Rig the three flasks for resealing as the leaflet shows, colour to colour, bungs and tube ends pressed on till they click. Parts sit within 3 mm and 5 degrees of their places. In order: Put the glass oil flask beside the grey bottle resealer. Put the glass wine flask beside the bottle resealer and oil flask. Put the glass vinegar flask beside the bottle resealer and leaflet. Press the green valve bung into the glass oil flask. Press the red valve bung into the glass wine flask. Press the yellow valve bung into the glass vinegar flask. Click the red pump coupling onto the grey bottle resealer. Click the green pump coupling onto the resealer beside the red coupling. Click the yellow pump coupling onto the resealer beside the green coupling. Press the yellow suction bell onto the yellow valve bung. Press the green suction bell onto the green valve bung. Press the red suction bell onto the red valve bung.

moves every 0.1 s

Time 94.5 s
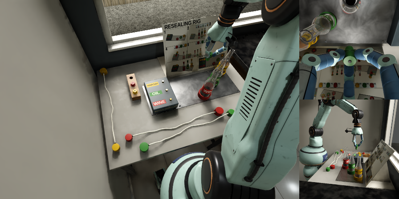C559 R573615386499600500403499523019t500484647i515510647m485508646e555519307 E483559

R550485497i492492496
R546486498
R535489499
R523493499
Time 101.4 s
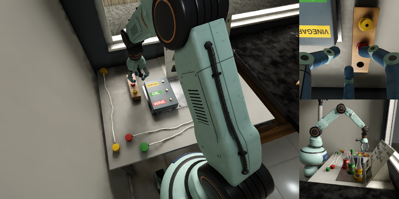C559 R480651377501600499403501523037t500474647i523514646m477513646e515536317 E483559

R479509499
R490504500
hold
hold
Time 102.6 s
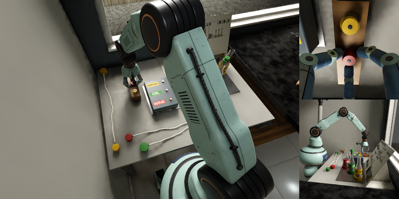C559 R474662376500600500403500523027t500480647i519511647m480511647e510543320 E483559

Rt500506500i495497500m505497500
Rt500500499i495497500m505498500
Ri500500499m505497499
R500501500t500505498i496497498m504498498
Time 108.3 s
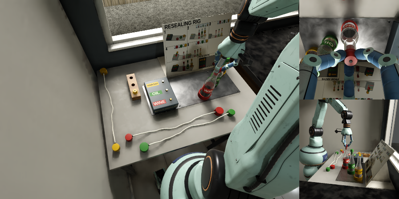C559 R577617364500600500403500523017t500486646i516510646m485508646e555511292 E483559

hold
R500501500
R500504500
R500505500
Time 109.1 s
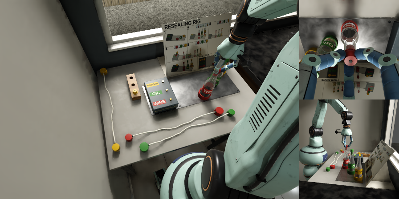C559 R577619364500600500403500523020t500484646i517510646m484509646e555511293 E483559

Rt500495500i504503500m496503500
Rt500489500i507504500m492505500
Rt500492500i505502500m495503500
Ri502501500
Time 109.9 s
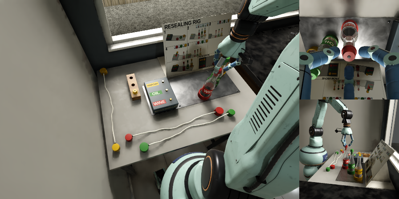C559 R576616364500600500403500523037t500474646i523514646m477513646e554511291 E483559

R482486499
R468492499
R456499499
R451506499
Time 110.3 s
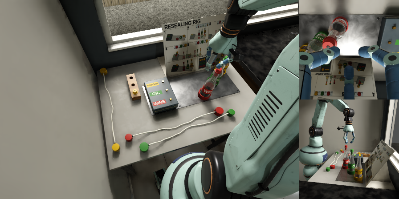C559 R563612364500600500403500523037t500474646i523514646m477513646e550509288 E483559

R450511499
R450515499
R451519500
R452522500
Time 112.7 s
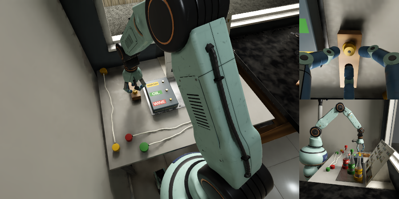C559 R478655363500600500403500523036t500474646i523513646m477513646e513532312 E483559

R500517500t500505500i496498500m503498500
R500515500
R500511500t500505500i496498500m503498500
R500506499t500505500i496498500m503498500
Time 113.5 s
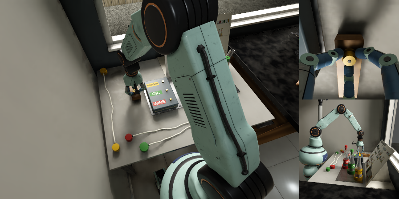C559 R478662363500600500403500523023t500481647i517511647m483509646e511535315 E483559

Rt500501500i499499500m500501500
R500500500t500505498i494497498m503499498
R500494500t500507497i491495496m506497497
R500487500
R500482500t500505498m506496497
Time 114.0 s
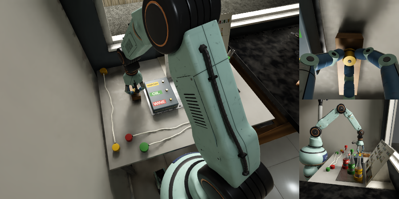C559 R478660363500600500403500523020t500482646i516510646m484509646e512534313 E483559

R503480501t500505498i493495497m507496497
R512478504
R524478508
R537480512
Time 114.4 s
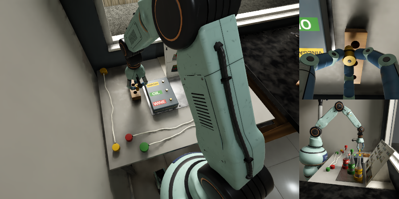C559 R481651364500600500403500523020t500482646i516510646m485508646e517528310 E483559

R546482514
R549484516
R550485516
R551486516
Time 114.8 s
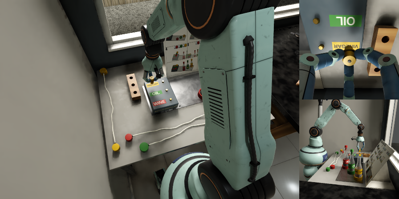C559 R504643371500600500403500523020t500482646i516510646m485508646e528524310 E483559

R551486516
R551485517
R550485516
R550485516
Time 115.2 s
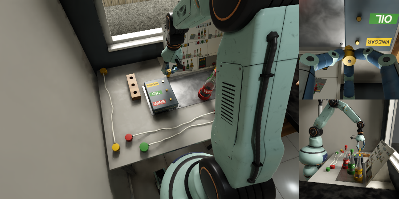C559 R526636379499600500403499523020t500482646i516510646m485508646e538522310 E483559

R551485516
R550485516
R550485516
R550485516
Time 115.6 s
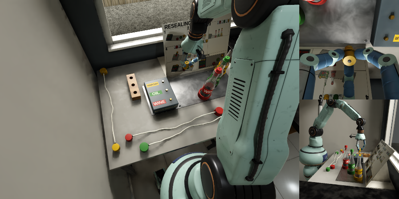C559 R545630385499600500403499523020t500482646i516510646m485508646e547522311 E483559

R551484517
R550485516
R550485516
R550485516
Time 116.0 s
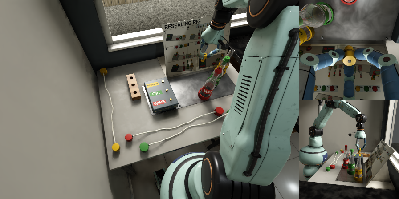C559 R570623393499600500403499523020t500482646i516510646m485508646e556525315 E483559

R550486516
R551485517
R550486517
R549486516500501499500
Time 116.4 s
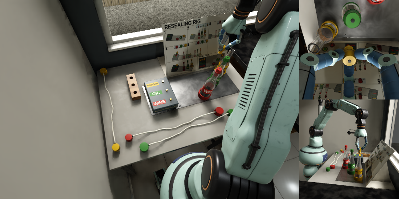C559 R592616400499600500403499523020t500482646i516510646m485508646e566533320 E483559

R544487514
R533490510
R521494507
R511497504
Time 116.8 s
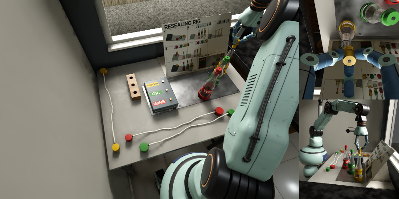C559 R607612405500600500403500524020t500482646i516510646m485508646e574541325 E483559

hold
hold
hold
R499507500t500507498i491493495m508495496
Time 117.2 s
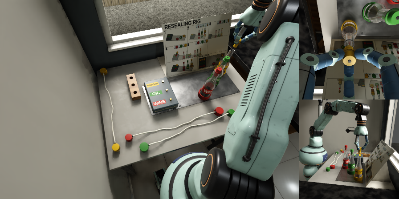C559 R608611406500600500403500524020t500482646i516510646m485508646e575542326 E483559

R498513501t500511496i486490492m513492493
R499515501t500512495i485490491m514492492
R500514501
R500514500
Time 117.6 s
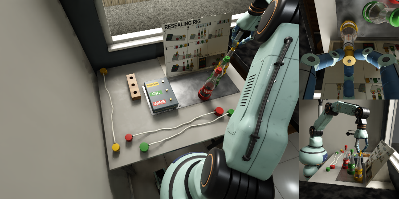C559 R608618406500600500403500524018t500483646i515509646m485508645e575543326 E483559

R500514500
R500515500
R500514500
R500512500
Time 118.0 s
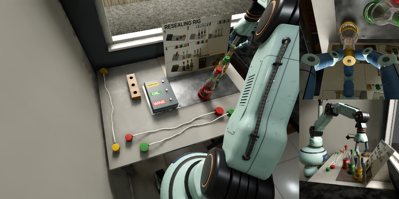C559 R608624406500600500403500524018t500483646i515509646m485507645e575544327 E483559

R500510500
R500514500
R500517500
hold
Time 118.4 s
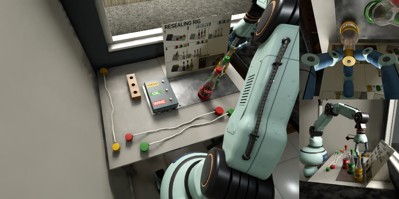C559 R608624407501600501403500524018t500483646i515509645m485507645e575544328 E483559

hold
R500510501
R500504501
R500499501
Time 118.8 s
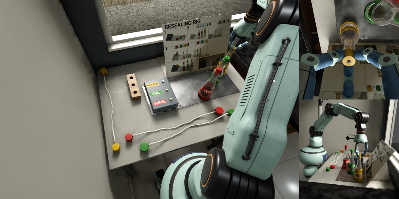C559 R608624406500600500403500524018t500483646i515509645m485507645e575544328 E483559

R500494500
R500493500
hold
hold
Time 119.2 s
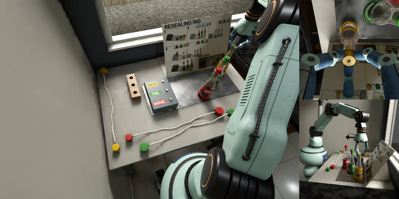C559 R608623406500600500403500524018t500483646i515509645m485507645e575544327 E483559

hold
R500501500
R500504500
R500505500
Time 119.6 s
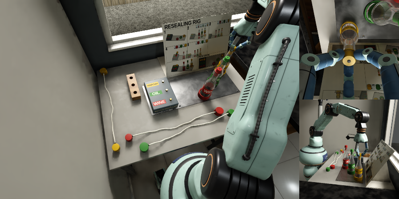C559 R608624406500600500403500524018t500483646i515509645m485507645e575544327 E483559

R500503500t500509496i489493495m511494495
Rt500503499i496498499m504498499
Rt500499500i501501500m499501500
R500500500t500497500i503502500m497502500
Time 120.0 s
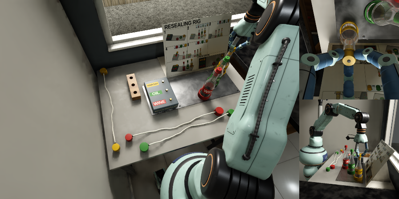C559 R608624406500600500403500524019t500482647i515509646m484508646e575544327 E483559

Rt500495500i504502500m496502500
Rt500492499i507504500m493504500
Rt500494500i505503501m495504501
hold
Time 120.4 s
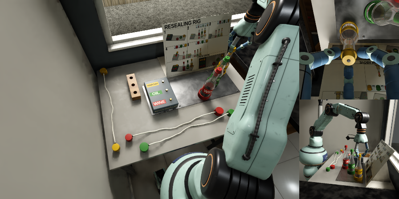C559 R608624406500600500403500524034t500474646i521513646m478512646e575544327 E483559

R500499500
R500492500
R500484498500501500500t500494500i506503500m494504500
R502481491500508500500t500491500i508505500m492505500
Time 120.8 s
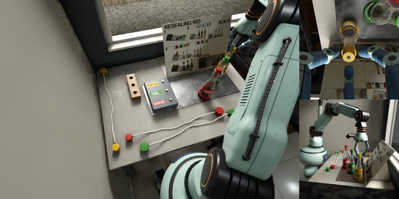C559 R608622406500600500403500524037t500473647i522513646m477513646e575543326 E483559

R504483483501515500500
R504489476501518500500
R504496471500519500500i502501500
R504502470500519500500i501500500
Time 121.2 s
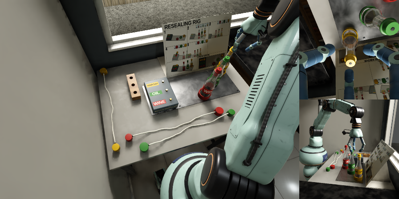C559 R610616396500600501412500548054t500464647i530518646m470518646e574533319 E483559

R504505470500519500500
R502508470500519500500
R501510471500520500500
R499513472500520500500
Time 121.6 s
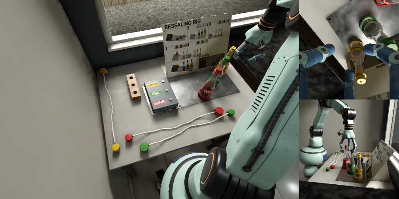C559 R611619383501600501430500572055t500464647i531518646m470518646e572525310 E483559

R498515473500519500500
R497516474500519499500
R495517475500519499500
R494519476500519500500
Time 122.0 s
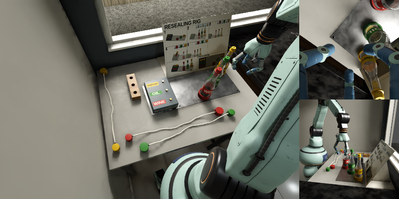C559 R609626372502600502454500589055t500464647i531518646m470518646e570521305 E483559

R494519477500519500500
R493520478500519500500
R492519478500519499500
R492519478500519499500
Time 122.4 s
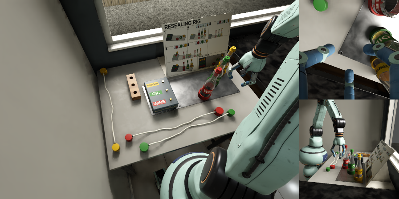C559 R607634363503600501478499598055t500464647i531518646m470518646e569519302 E483559

R492520477500519500500
R492520477500519500500
R491519478500520500500
R490519478500520499500
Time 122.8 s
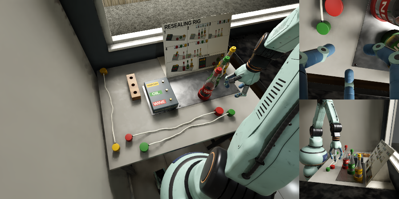C559 R603643352504600500511499599055t500464647i531518646m470518646e568518301 E483559

R489519478500519499500
R488519479500519500500
R487519481500519500500
R484519482500519500500
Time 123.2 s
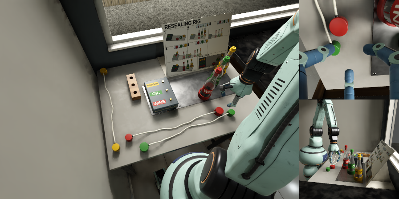C559 R598652343504600499539499592055t500464647i531518646m469518646e568518301 E483559

R482519484500519500500
R484516488500516500500
R487513491499513500500
R493507495499507500500
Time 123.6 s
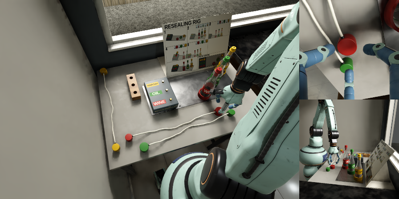C559 R591659337504600498561499579055t500464647i531518646m469518646e567519304 E483559

R498502498500502500500
hold
hold
R501505500499500501500t500501500i499499500m501499500
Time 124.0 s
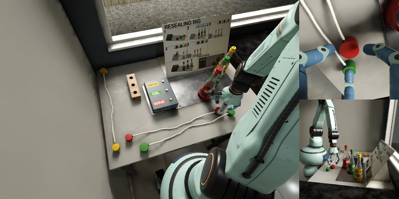C559 R591659337504600497562499578055t500464647i531518646m469518646e567519304 E483559

R501511500498501502500t500505499i494497499m505497499
R501516500498501502500t500501500i499500500m501500500
R501518499499501502500t500504500i496498500m504498500
R501516499t500504501i497498501
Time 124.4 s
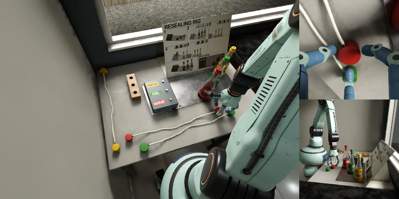C559 R591666336501600495563503577049t500467646i528516646m472516646e570524309 E483559

R500512500m503498500
R500507500t500505500i496497500m503498501
Rt500506500i495497500m498501501
Rt500501500i498499500
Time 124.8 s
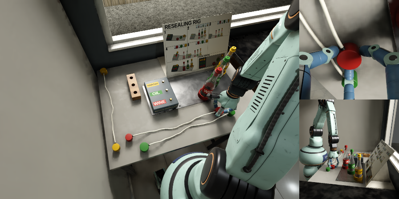C559 R591668336502600495564502577039t500472647i525514647m477513646e571526311 E483559

R500504500t500504498i494497497m502499499
R500503500t500507496i490494495m508495497
R500496500t500513494i484491492m514492494
R500488500500499501500t500515494i481489491m518490492
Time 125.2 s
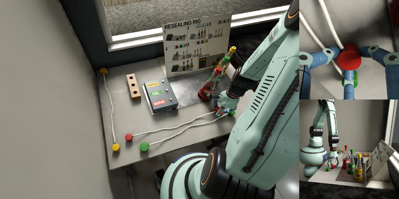C559 R591668336502600495563503577037t500474646i523514646m477513645e571525310 E483559

R500482500500492501500
R498480500500485501500
R497480501500481500500i481489491
R495480501500480500500
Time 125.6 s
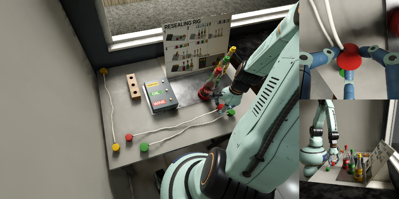C559 R590659337503600496548502588036t500474646i523514646m478512645e567520304 E483559

R494481500499481500500
R493481500499482500500t500512496i484490493m514493494
R492482501500481500500t500509497i487492495m512494496
R491482501500481500500t500510496i486492494m513494495
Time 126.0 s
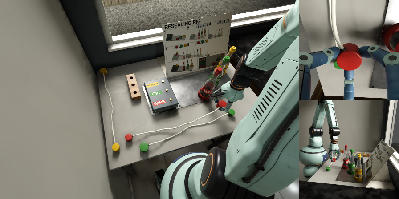C559 R588652337504600496524503597036t500474646i523514646m478512645e562515298 E483559

R491482501500481500500t500510497i487492495m512494496
R491482501500481500500m512494495
R491482501499481501500
R491483501499481501500
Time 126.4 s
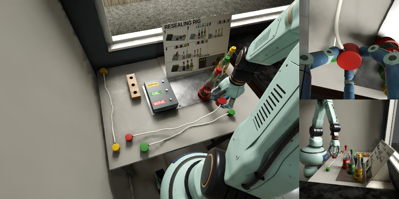C559 R584643337505600498492503600036t500474646i523514646m478513645e558511291 E483559

R490483501500481500500
R489483501500482500500
R489483501500482500500
R488484502500481500500
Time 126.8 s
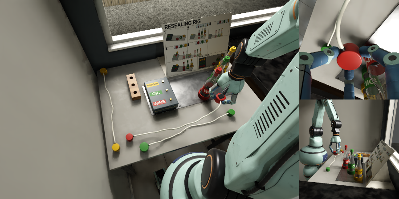C559 R579636338505600499464503593036t500474646i523514646m478513645e554508284 E483559

R487485502499481500500
R487486502499481500500
R486487503500481500500
R485488503500481500500
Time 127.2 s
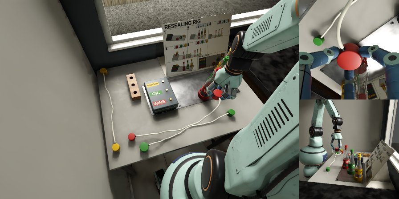C559 R573629339506600500439503579036t500474646i523514646m478513645e550506279 E483559

R483489503500481501500
R482491503500481501500
R482492504500481500500i486493494
R482494504500481500500
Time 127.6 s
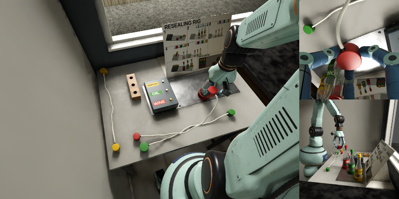C559 R565625340505600502419503558036t500474646i523514646m478513645e548505275 E483559

R482495504500482500500
R481496505500482500500
R481498505500481501500
R480499505499481501500
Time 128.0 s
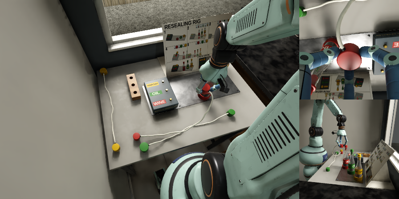C559 R557624342504600503406503533036t500474646i523514646m478513645e547505274 E483559

R481500504500481500500
R481502504500481500500
R480503504500481501500
R480504505500481501500
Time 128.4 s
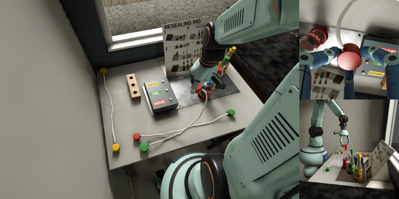C559 R548624344503600504400503505036t500474646i523514646m478513645e546505275 E483559

R482506505500481500500
R482507504500481500500
R483508504500482501500
R483509504500482501500
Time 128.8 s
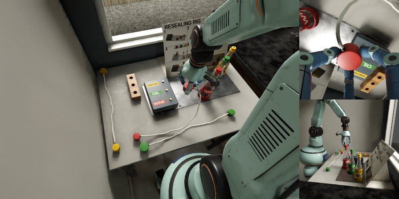C559 R540627346502600505403503477036t500474646i523514646m478513645e544506278 E483559

R484511504500481500500
R485512504500481500500
R485513504500481500500
R485513504500481500500m513494494
